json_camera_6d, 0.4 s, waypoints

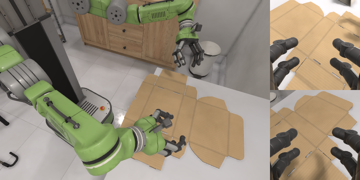R 112 124 466, 71 5 70, 38 81 -44, 54, tips 18 -35 147, 18 35 147, -18 35 147, -18 -35 147. L 235 -117 658, 5 100 -5, -97 4 -24, 54, tips 18 35 147, 18 -35 147, -18 -35 147, -18 35 147. Base. Camera 1383, 2 -61 -79
{"right": {"position": [0.112, 0.124, 0.466], "rotation": [0.592, -0.582, -0.557, 0.379, 0.811, -0.445], "gripper": 0.054, "thumb": [0.018, -0.035, 0.147], "index": [0.018, 0.035, 0.147], "middle": [-0.018, 0.035, 0.147], "ring": [-0.018, -0.035, 0.147]}, "left": {"position": [0.235, -0.117, 0.658], "rotation": [0.235, -0.062, -0.970, -0.971, 0.041, -0.237], "gripper": 0.054, "thumb": [0.018, 0.035, 0.147], "index": [0.018, -0.035, 0.147], "middle": [-0.018, -0.035, 0.147], "ring": [-0.018, 0.035, 0.147]}, "base": [0.000, 0.000, 0.000]}

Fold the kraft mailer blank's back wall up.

{"right": {"position": [0.111, 0.168, 0.523], "rotation": [0.592, -0.582, -0.557, 0.379, 0.811, -0.445], "gripper": 0.054, "thumb": [0.018, -0.035, 0.147], "index": [0.018, 0.035, 0.147], "middle": [-0.018, 0.035, 0.147], "ring": [-0.018, -0.035, 0.147]}, "left": {"position": [0.233, -0.073, 0.715], "rotation": [0.235, -0.062, -0.970, -0.970, 0.041, -0.238], "gripper": 0.054, "thumb": [0.018, 0.035, 0.147], "index": [0.018, -0.035, 0.147], "middle": [-0.018, -0.035, 0.147], "ring": [-0.018, 0.035, 0.147]}, "base": [0.000, 0.000, 0.000]}
